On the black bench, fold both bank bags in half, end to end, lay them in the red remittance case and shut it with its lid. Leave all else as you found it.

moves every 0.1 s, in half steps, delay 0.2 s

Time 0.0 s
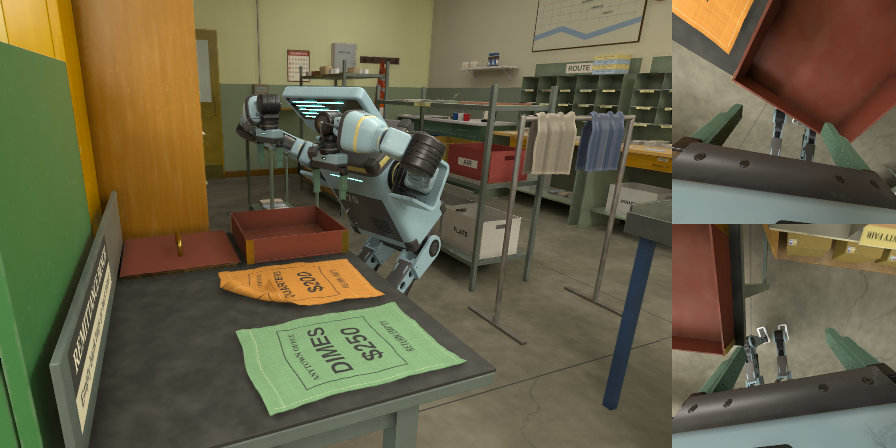C517 R442565654499600500434499575110e411536720 L497576581499600500433500574110e558539539

hold
R500496500e493510491 L500494500e497506498
R502484501e485522478 L502482501e489510496
R502468501e482522467 L500468500e484506495
R500456500e488510465 L500456500499500502500e485494498
R500452500e497488477 L499452502e486486501
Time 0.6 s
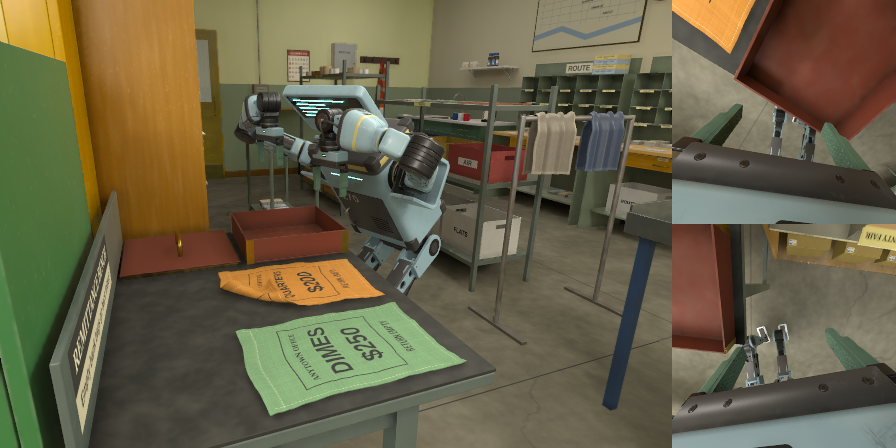C517 R442561654499600500434499575110e409539715 L497571581499600500433500574110e557540538

R500460500e501474494 L500460500e489484503
R500464500e503466502 L500464500e492482502
R500462500e505462503 L500462500e492478502
R500460500e505458503 L500460500e494476503
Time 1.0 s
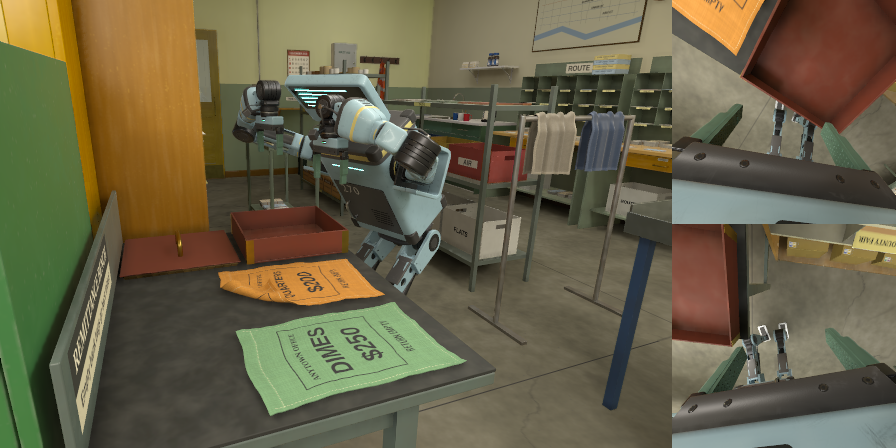C517 R442552654499600500434499575110e409535713 L497562581498600499433499574110e554536538

R500458500e505458503 L500460500e494474503
R500458500e505456503 L500458500e493474505
R500458500e504456505 L500458500e491476504
R498466499e505460507 L498466499e494478503
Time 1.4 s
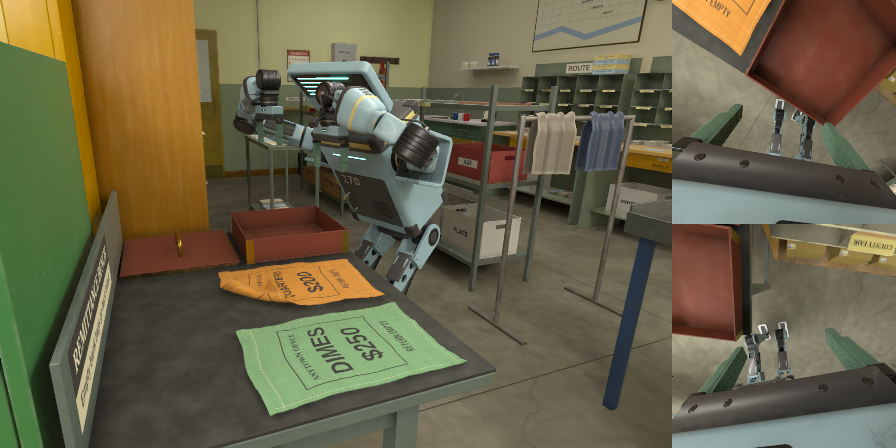C517 R442544654499600500434499575110e410528713 L497554581499600499433500574110e553532539

R498480499e503472506 L498480499501500498500e494488503
Le493502500
hold
hold
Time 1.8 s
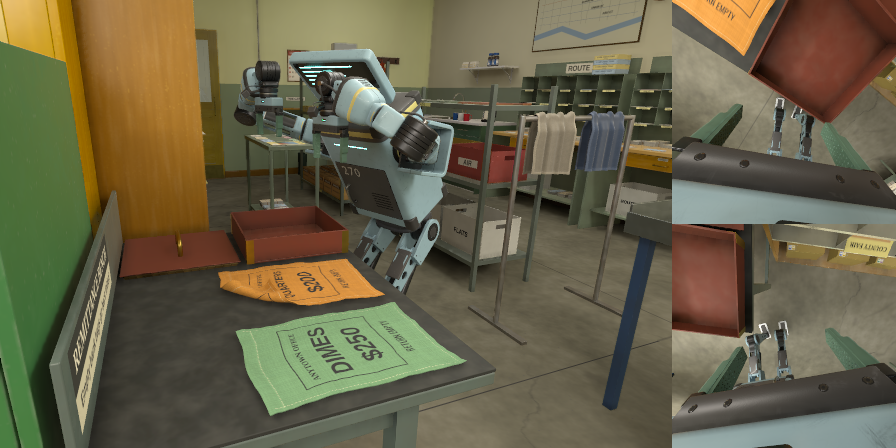C517 R442538654499600500434499575110e411519715 L497548581499600500433500574110e551529540

hold
L500498500
hold
B500501500
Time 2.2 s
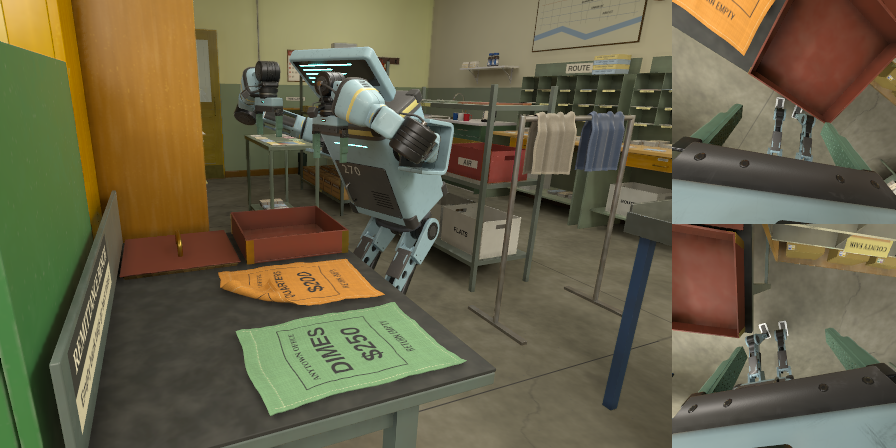C517 R442538654499600500434499575110e411519715 L497548581499600500433500574110e551529540

B501503499
B502506498
B502508497
B502510497
B503512497
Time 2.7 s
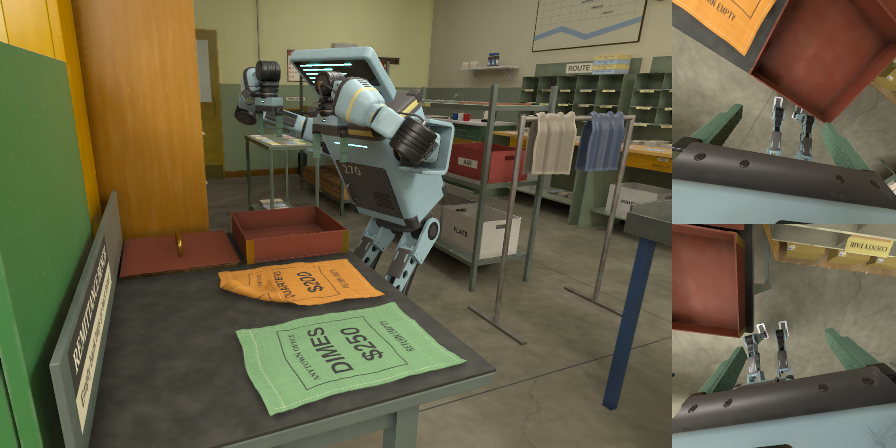C517 R442538653499600500434499575110e412519714 L497548580499600500433500575110e551529538

R500500500 B504513496
B504515495
B504518495
B505520494
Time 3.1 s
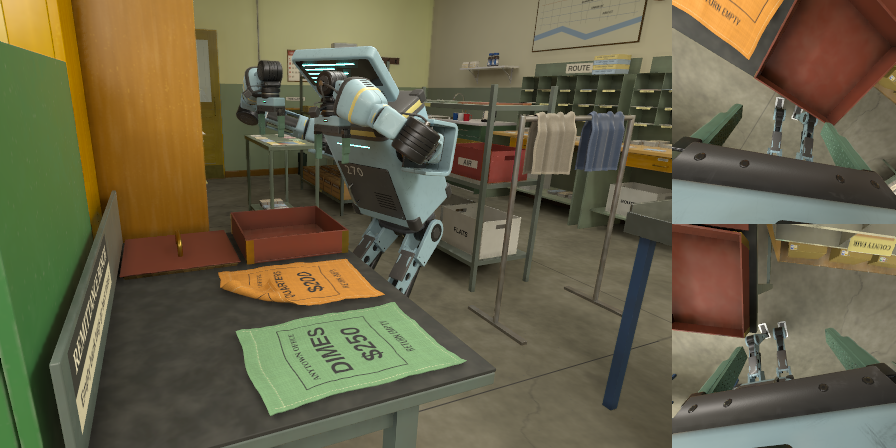C517 R445538650499600500435499576110e414519711 L498548576499600500434500575110e552529534

B506521494
B506523493
B506524492
B507526492
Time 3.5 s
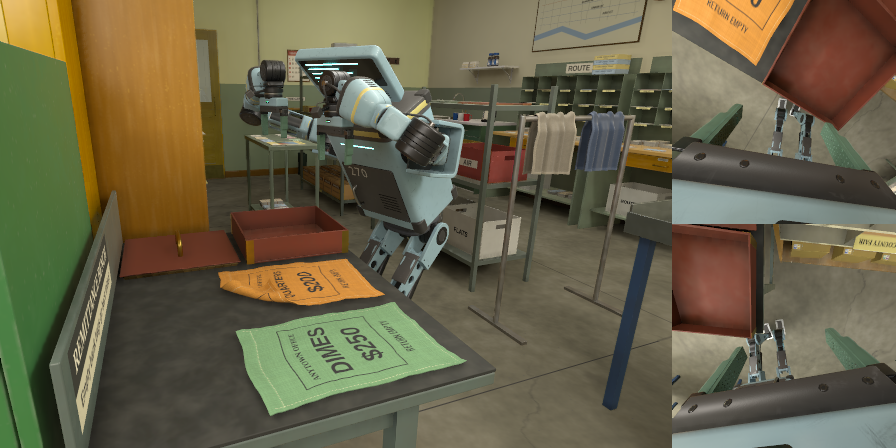C517 R448538643499600500436499577110e420519704 L501548568499600500436500577110e554529524

B507528492
B508529491
B508531490
B508532490
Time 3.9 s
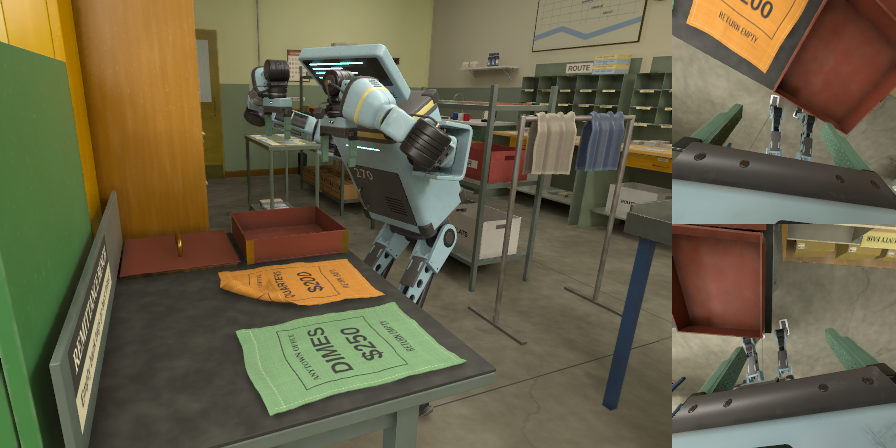C517 R453538634499600500438499578110e426519696 L504548559499600500438500578110e556529513

B509533490
B509534490
B509536489
B510537489
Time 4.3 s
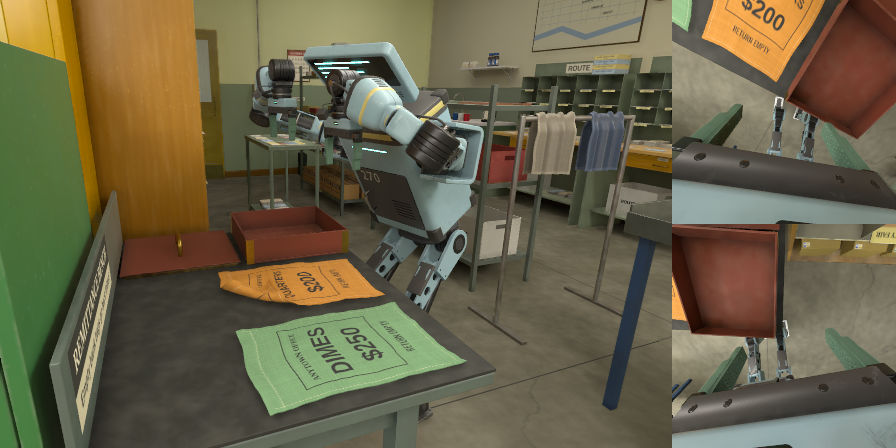C517 R458538626499600500440499580110e432519689 L506548549499600500440500580110e557529503

B510537489
B510538489
B510539488
B511540487
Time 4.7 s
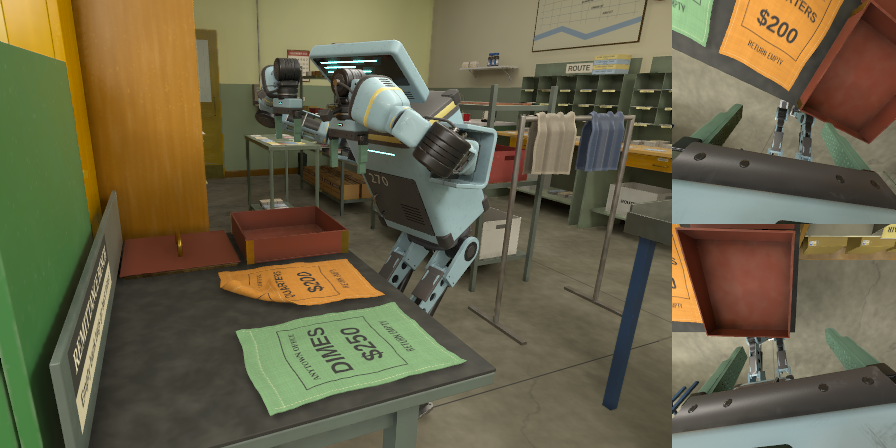C517 R464538612499600500443499582110e442519675 L510548534499600500443500582110e559529484

B511539488
B511540488
B510540488
B510541487
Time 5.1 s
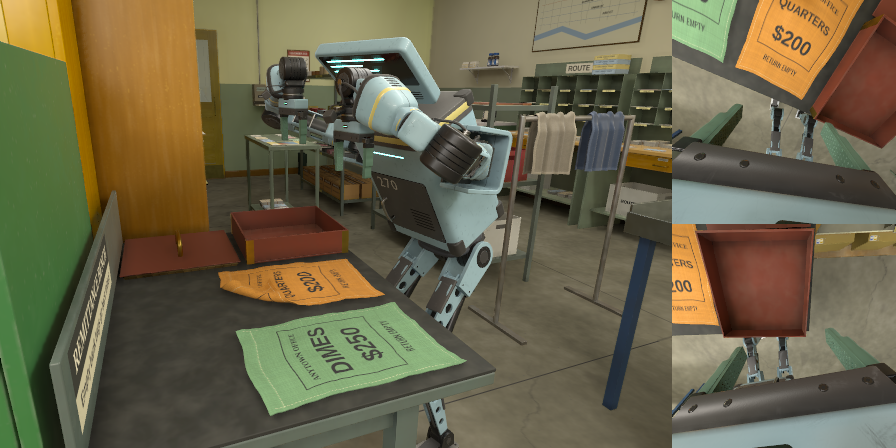C517 R470538599499600500446499584110e449519663 L512548519499600500446500584110e559529468

B511541488
B511541488
B511540488
B511540487
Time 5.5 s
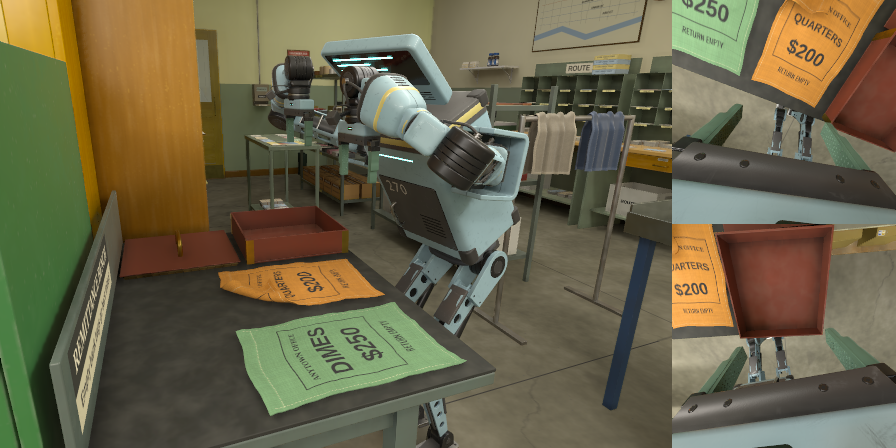C517 R475538586499600500449499586110e457519650 L515548504499600500449500586110e560529451

B511540487
B510539488
B510539489
B510538489
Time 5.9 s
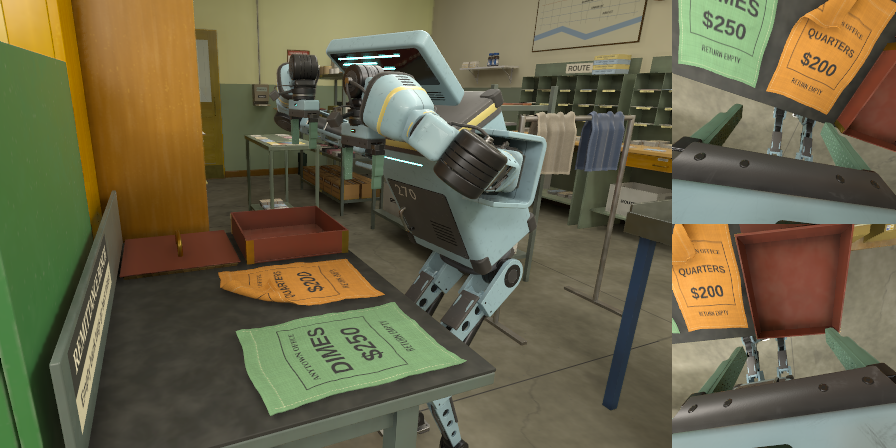C517 R480538573499600500453499588110e464519638 L516548489499600500452500588110e559529434

B510537488
B510536489
B509536489
B509534490
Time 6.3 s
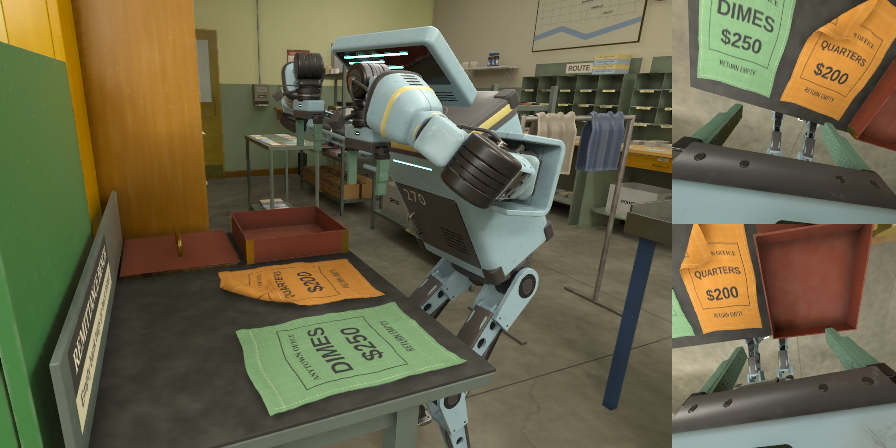C517 R484538560499600500456499590110e471519626 L517548475499600500455500589110e558529419

B509533490
B508532490
B508530490
B508529491
